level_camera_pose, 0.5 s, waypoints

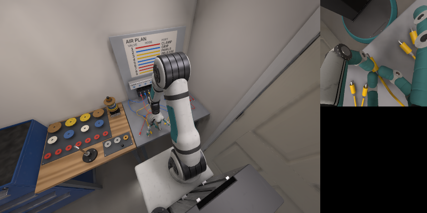R -12 764 413, 12 92 -38, -28 39 88, 12, tips 0 -12 130, 94 -30 143, 10 11 132, -10 11 132, -102 -33 138. Base. Camera 820, 0 77 64, 100 0 0
R497691353512592462472539588012t500500500i500500500m500500500r500500500l500500500 B500500500

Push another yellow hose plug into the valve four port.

R497691356509592463477538589000t500502499i498500501m497498498r503498498l502500501
